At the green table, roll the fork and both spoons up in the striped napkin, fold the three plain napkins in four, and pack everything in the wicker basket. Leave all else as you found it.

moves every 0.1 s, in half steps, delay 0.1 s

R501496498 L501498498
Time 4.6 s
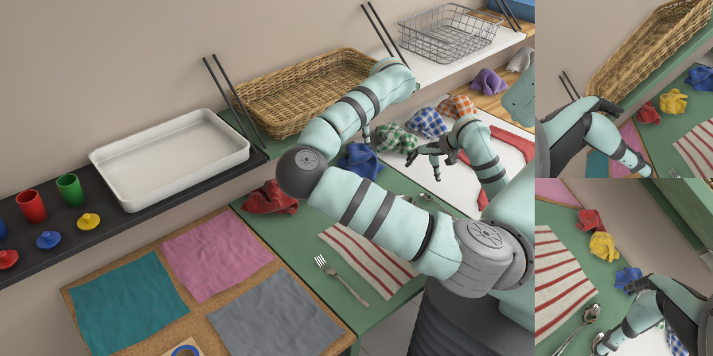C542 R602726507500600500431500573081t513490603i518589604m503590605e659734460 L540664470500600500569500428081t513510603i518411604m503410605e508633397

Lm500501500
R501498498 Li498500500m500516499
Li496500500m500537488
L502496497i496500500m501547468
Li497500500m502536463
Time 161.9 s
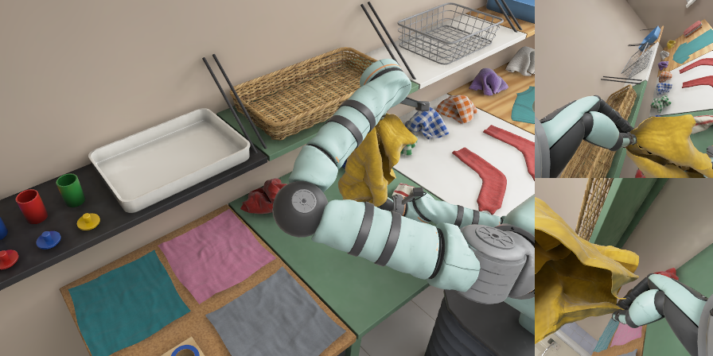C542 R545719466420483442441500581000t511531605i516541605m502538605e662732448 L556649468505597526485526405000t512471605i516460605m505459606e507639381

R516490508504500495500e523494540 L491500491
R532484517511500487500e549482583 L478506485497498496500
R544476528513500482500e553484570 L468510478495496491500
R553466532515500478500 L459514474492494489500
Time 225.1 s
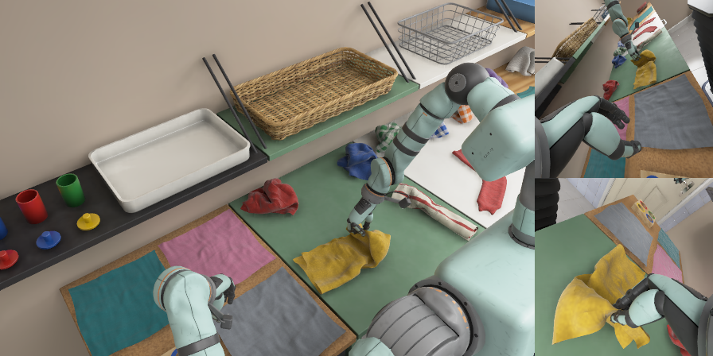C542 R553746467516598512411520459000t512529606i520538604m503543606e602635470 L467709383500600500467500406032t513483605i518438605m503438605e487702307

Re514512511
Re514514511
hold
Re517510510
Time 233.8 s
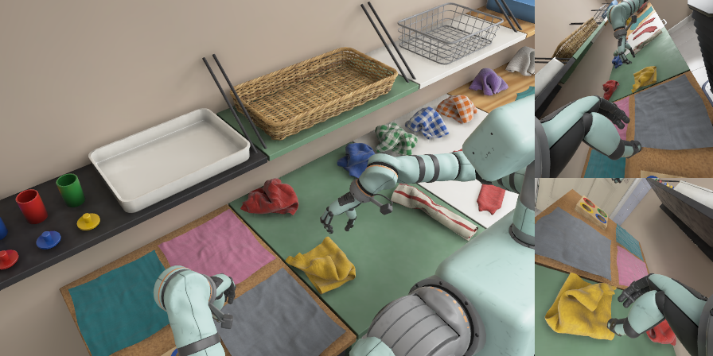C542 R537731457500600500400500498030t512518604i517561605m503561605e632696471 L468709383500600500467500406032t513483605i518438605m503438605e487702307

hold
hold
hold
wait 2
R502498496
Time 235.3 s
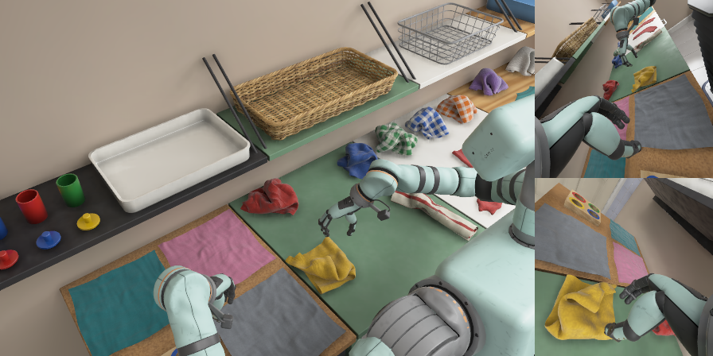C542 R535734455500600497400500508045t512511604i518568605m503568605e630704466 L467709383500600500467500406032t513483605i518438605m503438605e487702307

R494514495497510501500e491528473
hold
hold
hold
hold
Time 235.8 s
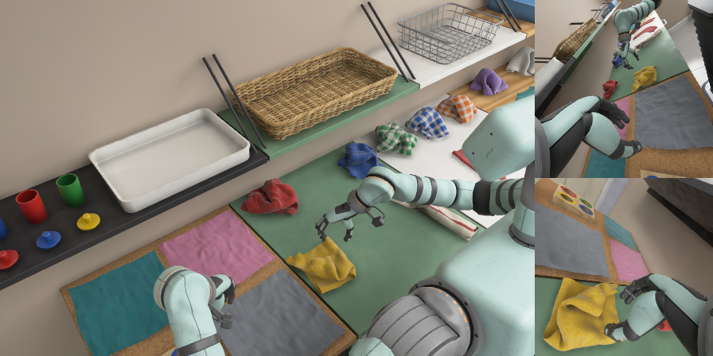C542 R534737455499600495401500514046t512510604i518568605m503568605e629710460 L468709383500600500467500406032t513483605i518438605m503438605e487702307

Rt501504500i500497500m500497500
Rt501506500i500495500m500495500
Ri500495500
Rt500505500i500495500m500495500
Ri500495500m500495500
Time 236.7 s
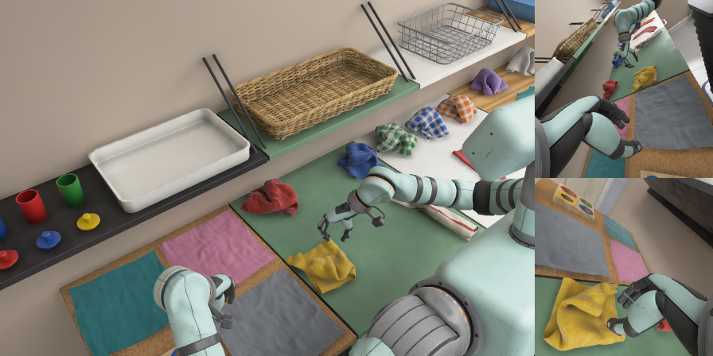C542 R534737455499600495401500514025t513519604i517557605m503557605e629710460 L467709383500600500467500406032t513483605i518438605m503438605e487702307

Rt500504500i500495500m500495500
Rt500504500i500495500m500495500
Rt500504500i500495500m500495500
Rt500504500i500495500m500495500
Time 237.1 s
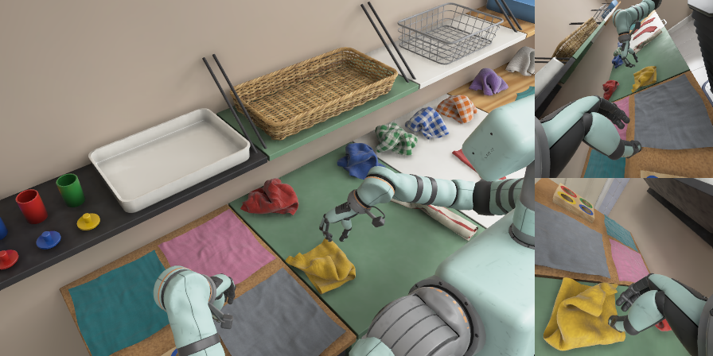C542 R534737455499600495401500514015t513523604i517551605m503551605e629710460 L467709383500600500467500406032t513483605i518438605m503438605e487702307

Rt500504500i500495500m500495500
Rt499504500i500495500m500495500
Rt499504500i500495500m500495500
Rt500504500i500495500m500495500
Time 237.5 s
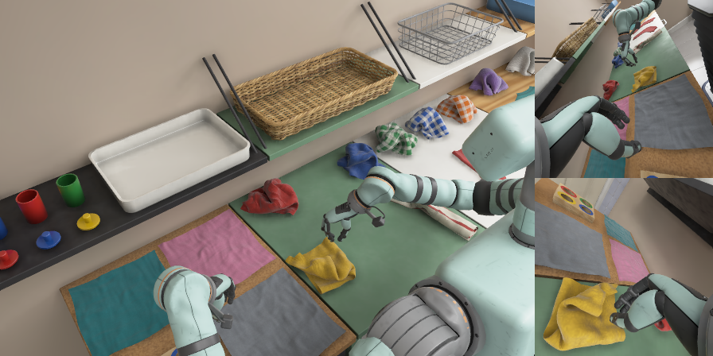C542 R534737455499600495401500514005t513528604i517545606m503545605e629710460 L467709383500600500467500406032t513483605i518438605m503438605e487702307

Rt500505500
Rt500505500
Rt500505500
Rt500505500
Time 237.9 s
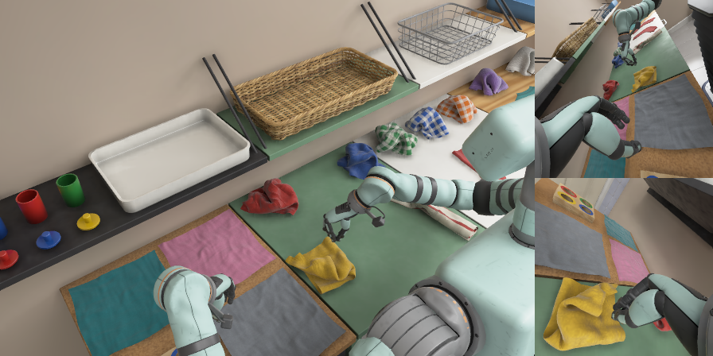C542 R534737455499600495401500514000t513533605i518543606m503542605e629710460 L467709383500600500467500406032t513483605i518438605m503438605e487702307

Rt500503499i500497499m500499499
Rt501507497i500494498m500498499
Rt500503499i500497499m500499500
Rt501504499i499497499m500499500
Ri499497499
Rt501504499
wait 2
Ri500498499
hold
Rt501503499
hold
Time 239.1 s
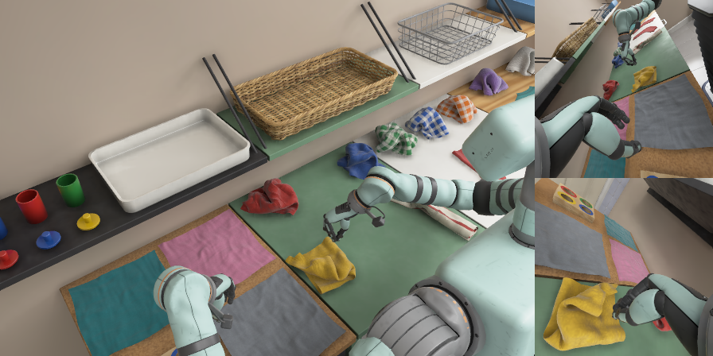C542 R534737455499600495401500514000t512533604i518540605m503541605e629710460 L467709383500600500467500406032t513483605i518438605m503438605e487702307

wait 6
Rt500504499i501500500
Rt500503498
hold
Ri500501500
Rt501504499i499500500
R507496499t501502499i500502500m500502500
R515494496500498500500t500493501i501513503m500511502
R529492494500494500500t500481501i502525503m500523501
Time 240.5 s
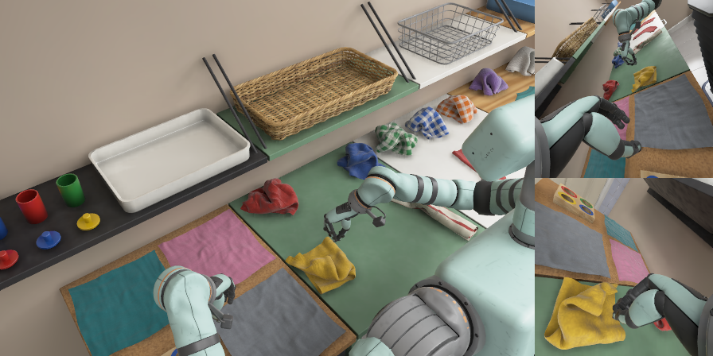C542 R534737454499600495401500514000t512533604i518541605m503542605e629710460 L467709383500600500467500406032t513483605i518438605m503438605e487702307

R547488489502490501500t500477500i501528500m500525500
R560484487503488499500i499521499
R565482485503486499500i499511497
R568482484503486499500t501497500i499504498
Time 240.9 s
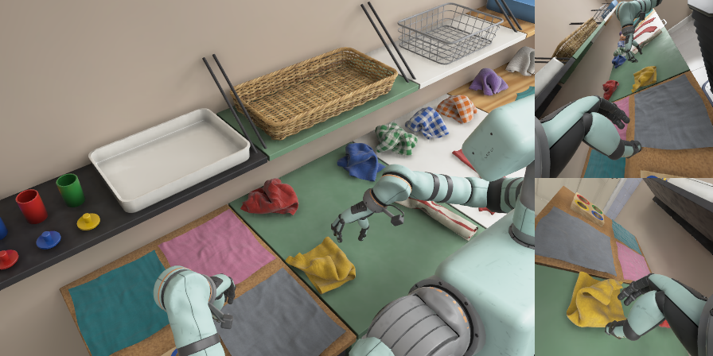C542 R547734452499600497400499505045t512510604i518568606m503568606e640709462 L468709383500600500467500406032t513483605i518438605m503438605e487702307

R568484484503486499500
R565484485503486499500
R562484486503486499500
R555486487501488498500
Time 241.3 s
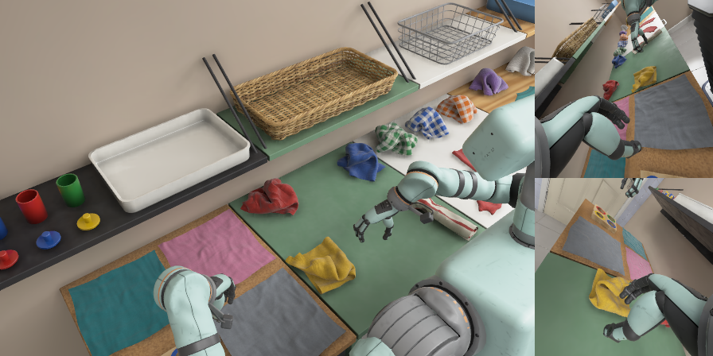C542 R559731449499600499400499496047t513509604i518569605m503568605e650708462 L468709383500600500467500406032t513483605i518438605m503438605e487702307

R540490490500492500500
R522494495500496500500
R510496498
hold
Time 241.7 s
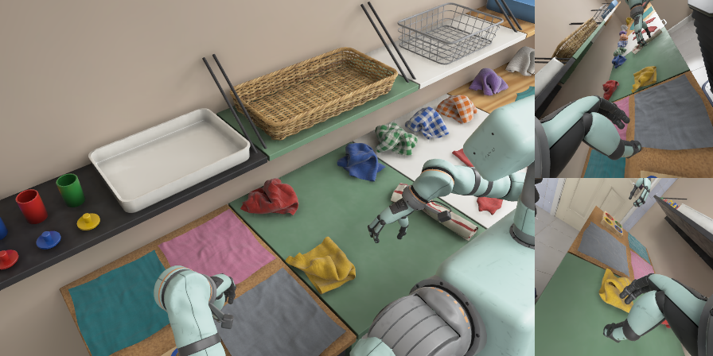C542 R566730447500600500400500491047t513509604i518569605m503568605e659706462 L468709383500600500467500406032t513483605i518438605m503438605e487702307

hold
hold
R500496496500498500500e499494506
R496494489498490504500e498496504
R493492481497482510500e501502498
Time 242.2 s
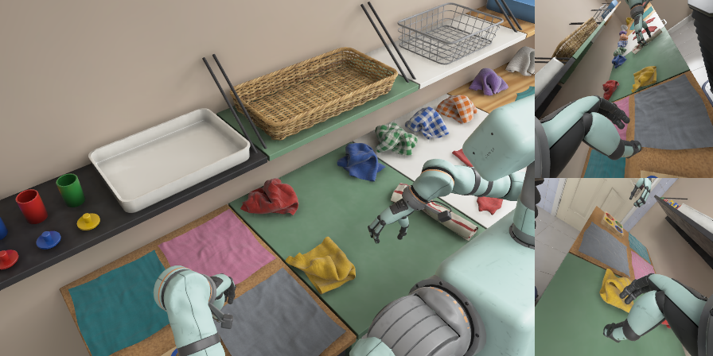C542 R566730447500600500401500490047t513509604i518569605m503568605e659705463 L468709383500600500467500406032t513483605i518438605m503438605e487702307

R487488472496474518500e502506496
R481482462495468524500e501510494
R476474453495462533500e501512489
R472462447494460544500e503514488
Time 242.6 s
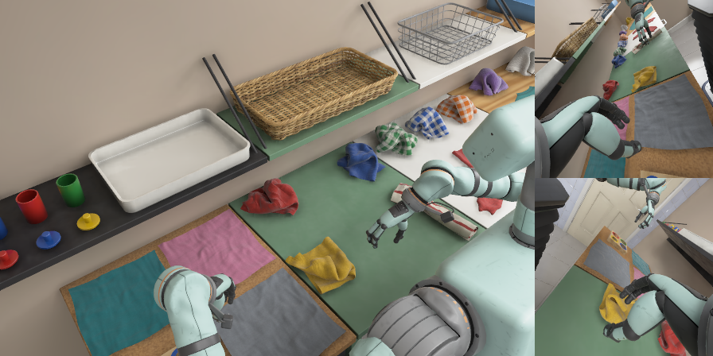C542 R562727439485599495407484468047t513509604i518569605m503568605e659707461 L468709383500600500467500406032t513483605i518438605m503438605e487702307

R471450446492462554500e504516487
R466436450490468562500e503516484
R464422460490478571500e502518481
R465410476490492577500e503520479
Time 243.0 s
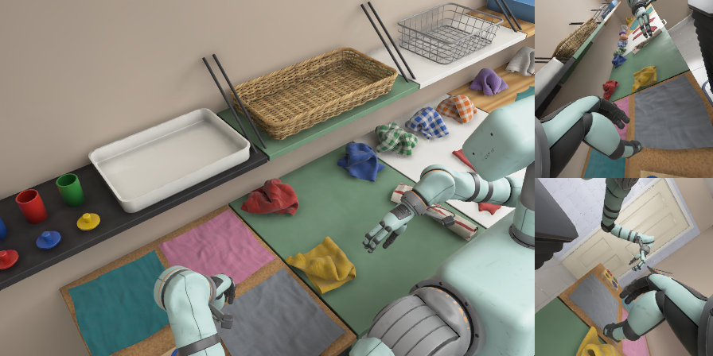C542 R554717429454587483429452449047t513509605i518569605m503569605e659709459 L468709383500600500467500406032t513483605i518438605m503438605e487702307

R468404502489510579500e504522478
R469406532489530574500e505522476
R474418563487548565500e502524472
R480436592486564549500e499526471
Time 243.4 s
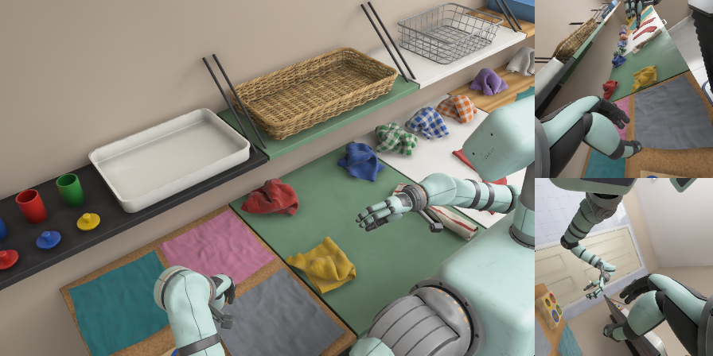C542 R545696429413547483464418456047t513509605i518569605m503569605e660713455 L468709383500600500467500406032t513483605i518438605m503438605e487702307

R487466614482574529500e495528469
R496496620473576509500e490528471
R501532618466574488500e483528472
R503558604458564473500e475526474
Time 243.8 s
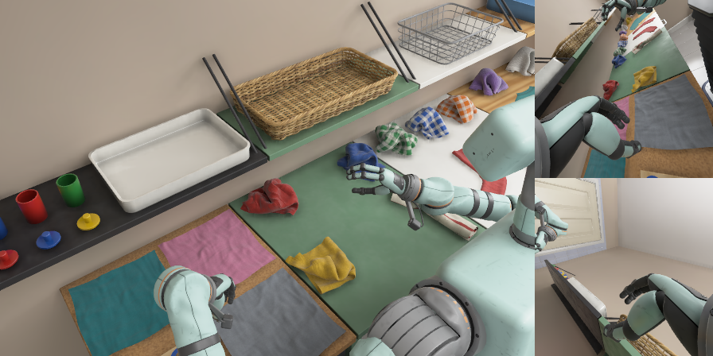C542 R541688458410529532467406492047t513509605i518569605m503569605e659719448 L468709383500600500467500406032t513483605i518438605m503438605e487702307

R505578578451550463500e467524475
R505588549447536457500e464522478
R507594519447524452500e460520481
R507592490450512452500e459518483
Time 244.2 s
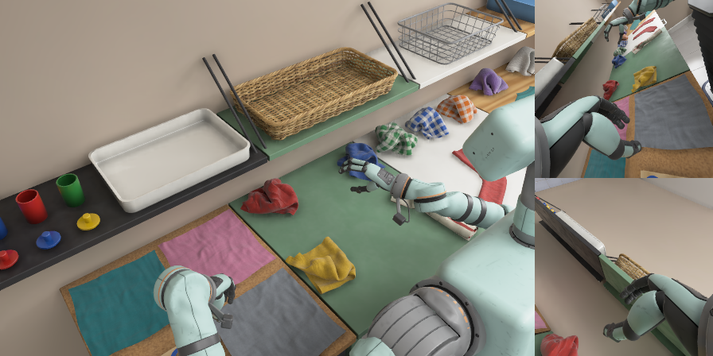C542 R543705473433561543449421533047t513509605i518569605m503569605e653722445 L468709383500600500467500406032t513483605i518438605m503438605e487702307

R508582469455500451500e459516485
R509570453459488451500e460512485
R511556445465480457500e464508487
R514542443470476461500e470506488
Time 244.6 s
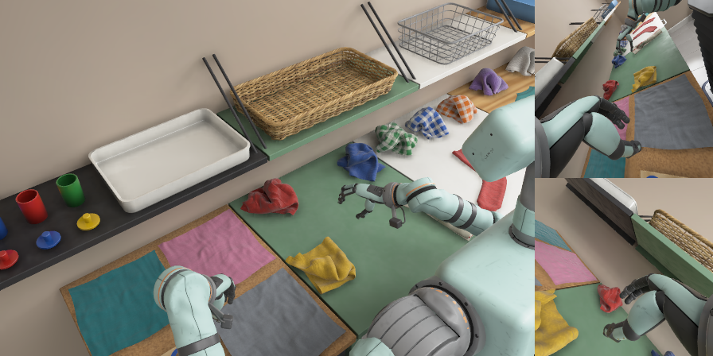C542 R545727465466593513424464554047t513509605i518569605m503569605e644727440 L467709383500600500467500406032t513483605i518438605m503438605e487702307

R515532445475476468500e472506489
R514522451482476473500e476504491
R514514458485476480500e480504495
R511506468487480485500e484502497
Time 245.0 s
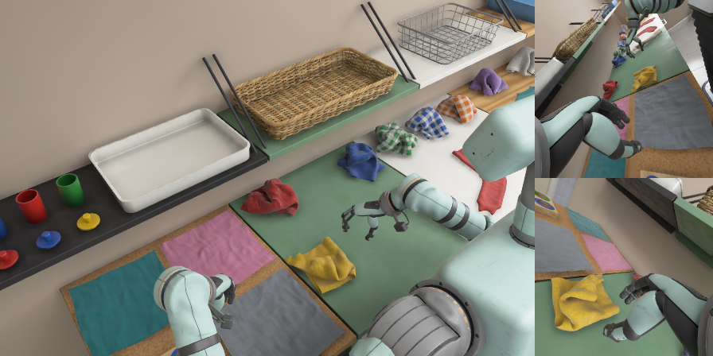C542 R548734452488599493410492542047t513509605i518569605m503569605e639728438 L467709383500600500467500406032t513483605i518438605m503438605e487702307

R509504478492484489500e488502497
R506500487496490494500e492500498
hold
hold
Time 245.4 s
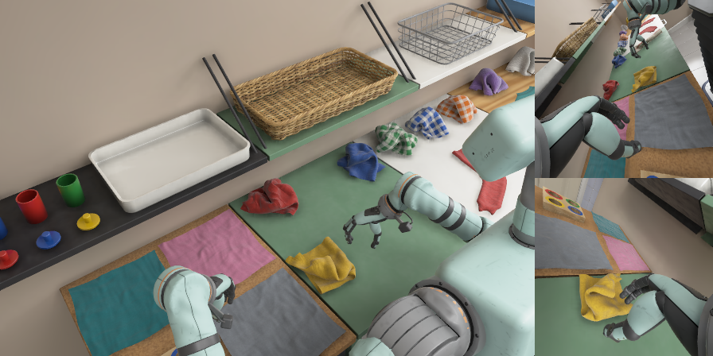C542 R550735448495599487406500533047t513509605i518569605m503569605e637728437 L467709383500600500467500406032t513483605i518438605m503438605e487702307

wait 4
R504498502
hold
hold
hold
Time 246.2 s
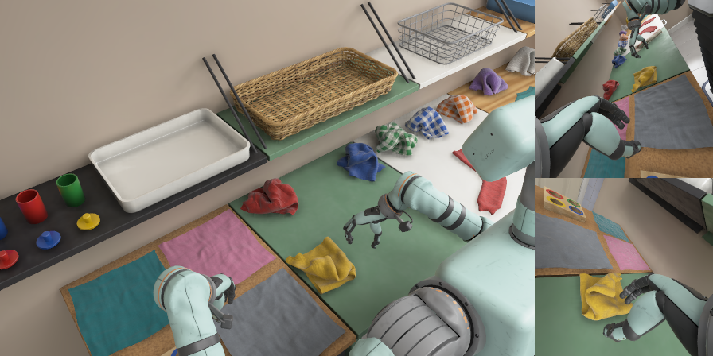C542 R550735448496599487406500533047t513509605i518569605m503569605e637728437 L467709383500600500467500406032t513483605i518438605m503438605e487702307

R498496499
R491498500500502500500
R481500502500504500500
R474502503499504502500
R468508502499504502500
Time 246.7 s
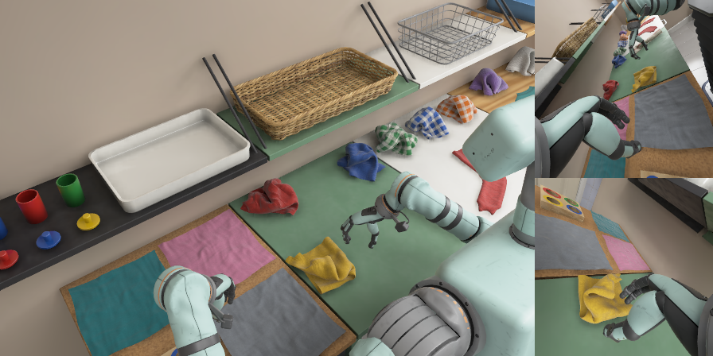C542 R548735448496599487406500535047t513509605i518569605m503569605e635728437 L468709383500600500467500406032t513483605i518438605m503438605e487702307

R465510503500506500500
R467512504500506500500
R469514505502506501500e481492511
R471514504502506501500e489486523
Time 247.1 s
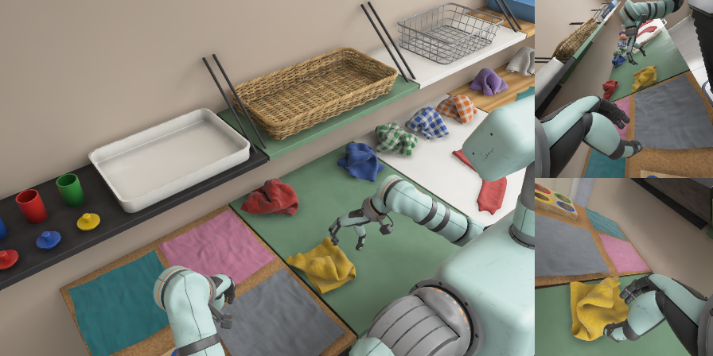C542 R540738449495599487408501538047t513509605i518569605m503569605e629727437 L467709383500600500467500406032t513483605i518438605m503438605e487702307

R474516503499506502500e489490514
R477520502499506502500
R479520501
R479522501502504501500e489494508
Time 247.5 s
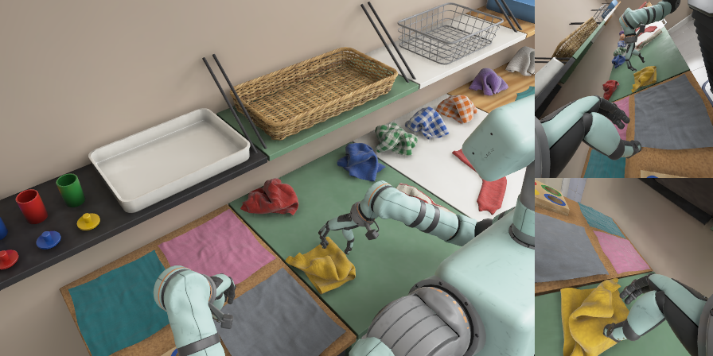C542 R532743450494599487410500543047t513509605i518569605m503569605e625725439 L467709383500600500467500406032t513483605i518438605m503438605e487702307

R481528502502506501500e493488519
R486532502e497494512
R493532501499504502500e498500499
R498530499e501504494
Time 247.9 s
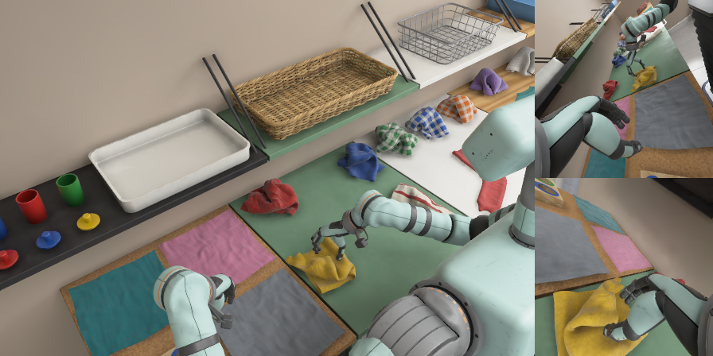C542 R528749451494599488411500545047t513509605i518569605m503569605e624724442 L467709383500600500467500406032t513483605i518438605m503438605e487702307

R503524499
R503516499
R503510499
hold
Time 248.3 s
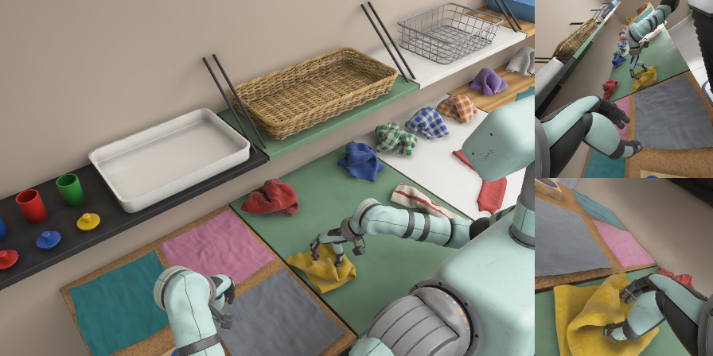C542 R528756451493599487411500546047t513509605i518569605m503569605e625725440 L468709383500600500467500406032t513483605i518438605m503438605e487702307

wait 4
Rt500503500i500498500m500497500
Rt500506500i500495500m500495500
R502498501m500495500
Rt500505500i500495500m500494500
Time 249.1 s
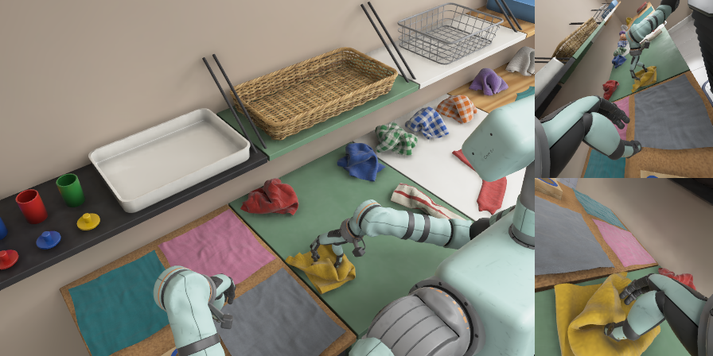C542 R528756451493599487411500546040t513513605i518566605m503565605e625725440 L467709383500600500467500406032t513483605i518438605m503438605e487702307

Rt500504500i500495500m500495500
Rt500504500i500495500m500494500
Rt500504500i500495500m500494500
Rt500504500i500495500m500494500
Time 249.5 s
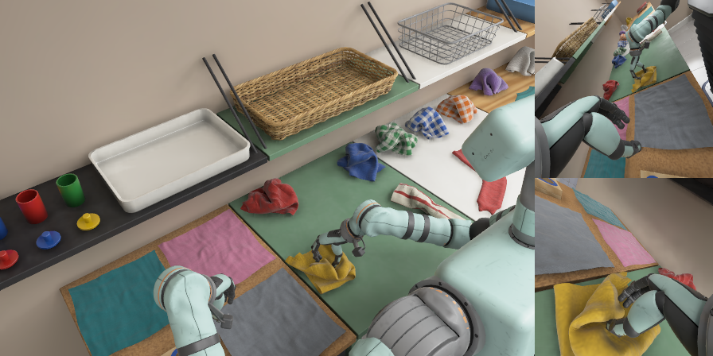C542 R528756451493599488411500546029t513518605i518560605m503559606e625725440 L467709383500600500467500406032t513483605i518438605m503438605e487702307

Rt500504500i500495500m500494500
Rt500505500i500495500m500494500
Rt500505500i500495500m500494500
Rt500505500i500495500m500494500
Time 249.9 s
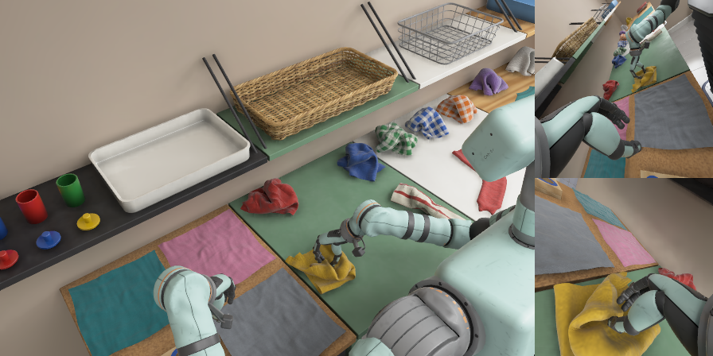C542 R528756451493599487411500546019t513522605i518555605m503552606e625725440 L467709383500600500467500406032t513483605i518438605m503438605e487702307

Rt500505500i500495500m500494500
Rt500505500i500495500m500494500
Rt500505500i500495500m500494500
Rt500505500i500495500m500494499
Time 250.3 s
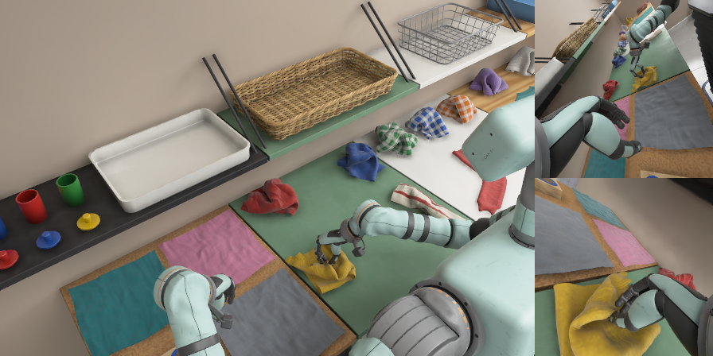C542 R528756451493599487411500546006t513528605i518548605m503544606e625725440 L467709383500600500467500406032t513483605i518438605m503438605e487702307

Rt499506500i500494500m500494499
Rt499506499i500494499
Rt500506500i500494499
Rt500507499i500494498
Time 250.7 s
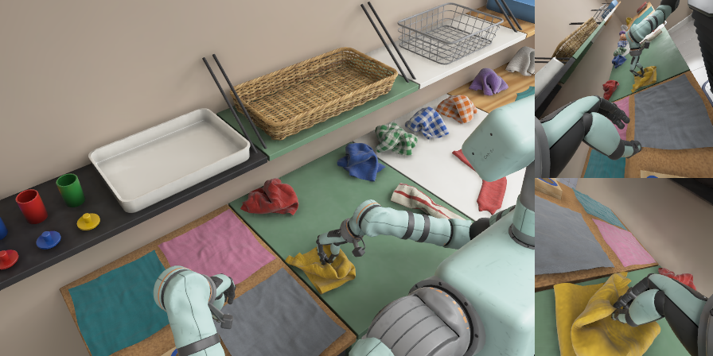C542 R528756451493599487411500546000t513533605i518543606m503538605e625725440 L467709383500600500467500406032t513483605i518438605m503438605e487702307

hold
Rt500508498
Rt501513496i498493497m501497498
Rt502518494i498490496m501495498
Rt502519493i498489495m501495497
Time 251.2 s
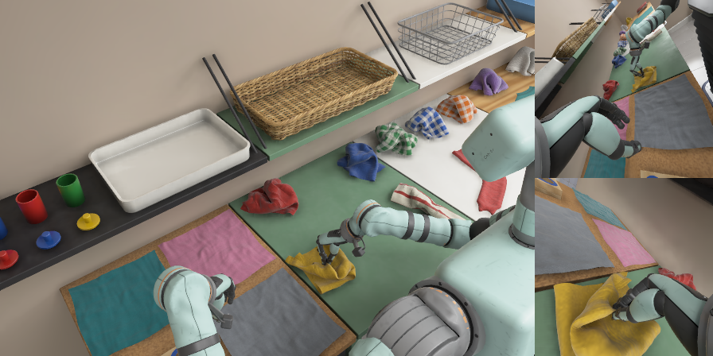C542 R528756451493599487411500546000t512533606i518542605m504537605e625725440 L467709383500600500467500406032t513483605i518438605m503438605e487702307

R503498499
hold
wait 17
R501494498503500499500
R500488496506500496500
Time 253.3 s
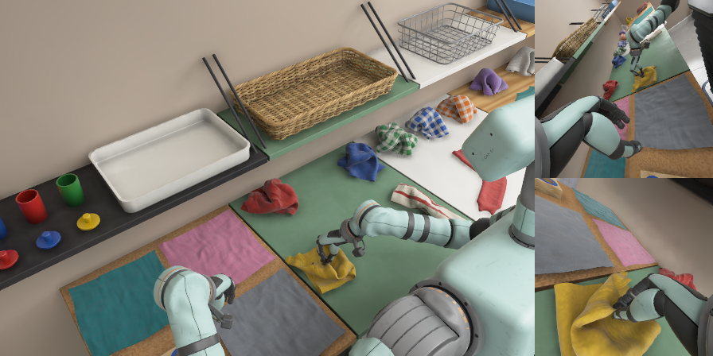C542 R528757451493599487411500546000t512535605i518542606m505537605e625725440 L467709383500600500467500406032t513483605i518438605m503438605e487702307

R500480491510500494500
R498476486514500494500e483490507
R496476485518500491500e480484519
R496478485519500489500e476480522
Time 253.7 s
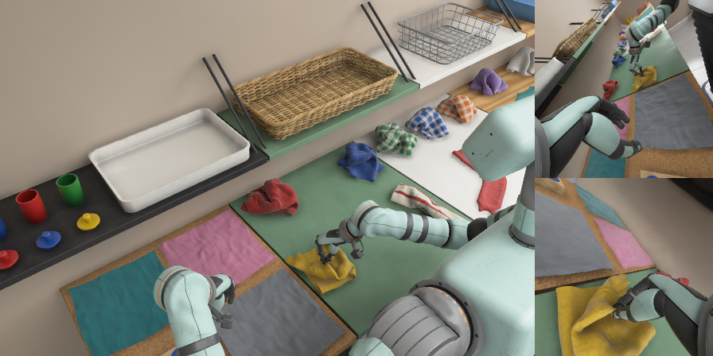C542 R527753449498600497411500546000t512535605i518543606m505537605e621723442 L467709383500600500467500406032t513483605i518438605m503438605e487702307

R495480482520500490500e473480520
R495482482520500490500e472480517
R495484482519500489500e470480512
R495486482519500489500e469486500
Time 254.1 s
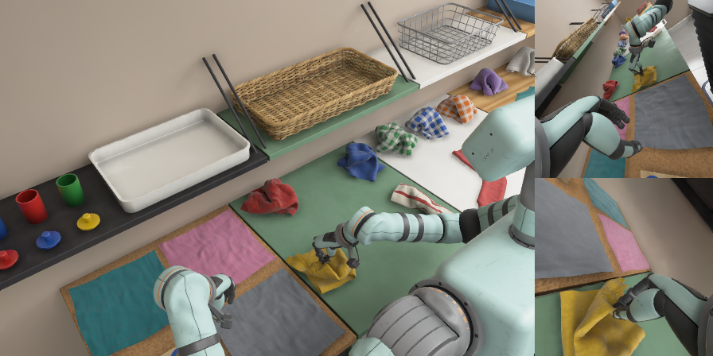C542 R526749446506599512411500547000t512535605i518543606m505537605e615719445 L467709383500600500467500406032t513483605i518438605m503438605e487702307

R495488482518498491500
R497492483515500492500
R499494488512500494500
R499496493508500497500
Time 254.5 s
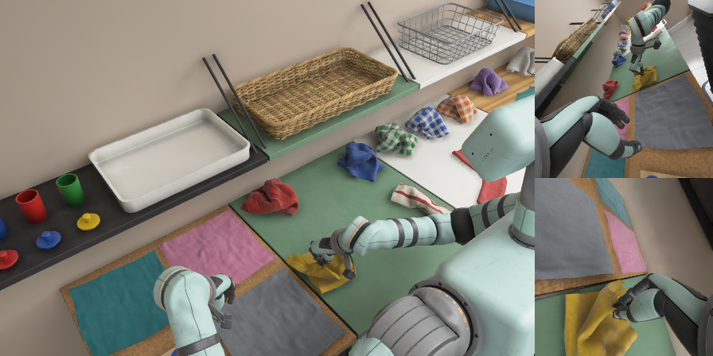C542 R525748443513596524411500546000t512535605i518543606m505537605e611718443 L467709383500600500467500406032t513483605i518438605m503438605e487702307

hold
hold
R503496499
hold
R504498497501500498500
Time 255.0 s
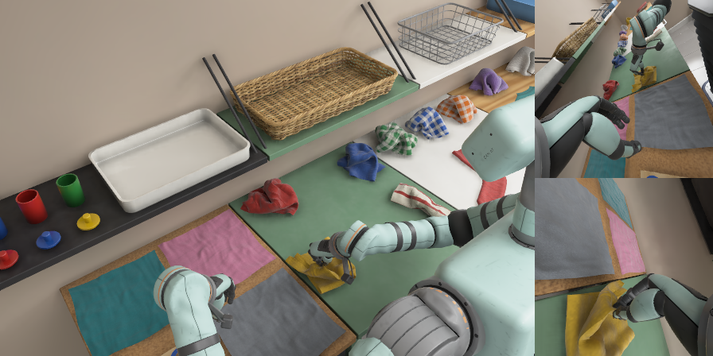C542 R525747442514595527411500546000t512535605i518543606m505537605e610718442 L467709383500600500467500406032t513483605i518438605m503438605e487702307

R501498494504500497500
R498498490508502497500
R498500481514504494500
R499502475519506489500
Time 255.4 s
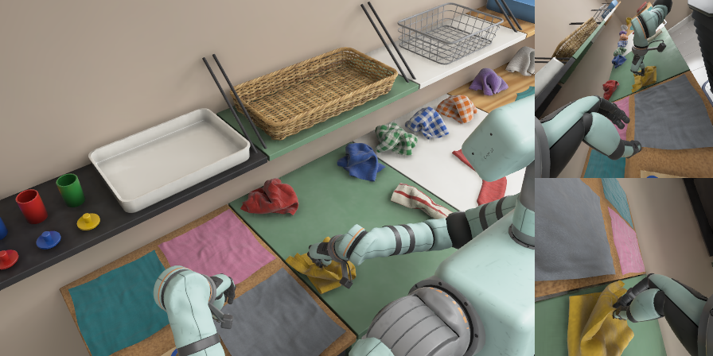C542 R524748440518593533412500548000t512535605i518543606m505537605e607719439 L467709383500600500467500406032t513483605i518438605m503438605e487702307

R498506472522508486500
R497508470524508487500e462492468
R497510470524506487500e460484476
R498512472522506486500e461484475
